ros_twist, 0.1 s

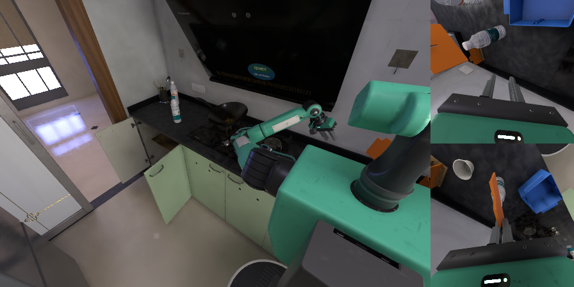R 585 -110 1160, 22 25 -94, -81 58 -3, 4. L 632 126 1103, 31 -58 -75, 24 81 -53, 30. Base. Camera -317 104 1687, 59 51 -63, 63 -77 -3

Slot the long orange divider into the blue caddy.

right_twist: {linear: {x: -0.106, y: 0.210, z: -0.087}, angular: {x: 0.00, y: 0.05, z: 0.74}}
right_gripper: {position: 0.000}
left_twist: {linear: {x: 0.000, y: 0.000, z: 0.000}, angular: {x: 0.00, y: 0.00, z: 0.00}}
left_gripper: {position: 0.030}
cmd_vel: {linear: {x: 0.000, y: 0.000}, angular: {z: 0.00}}
